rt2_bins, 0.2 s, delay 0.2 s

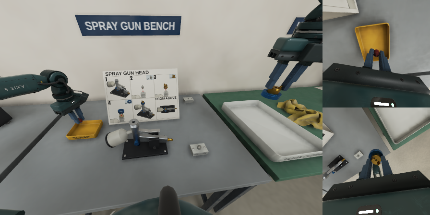R 440 -335 316, 0 1 -100, -22 -98 -1, 28. L 485 429 93, 0 0 -100, -98 20 0, 16. Base. Camera 116 5 456, 80 4 -60, 5 -100 0

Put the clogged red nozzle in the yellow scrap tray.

0 128 128 128 128 128 128 255 128 128 110 128 128 128 254 128 128 128
